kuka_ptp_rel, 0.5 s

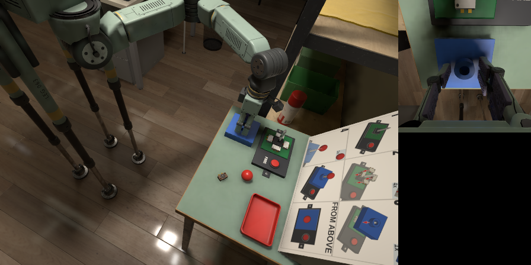R joints -70 98 90 102 82 89 -36, 706 157 47, 0 0 -100, 6 -100 0, 50. Torso joints 590. Base. Camera 757 -349 617, -23 55 -80, 87 49 8

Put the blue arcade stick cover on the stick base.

PTP_REL {A1 0.00, A2 -0.04, A3 0.08, A4 -0.01, A5 0.06, A6 -0.07, A7 0.01}
GRIP(9.9)
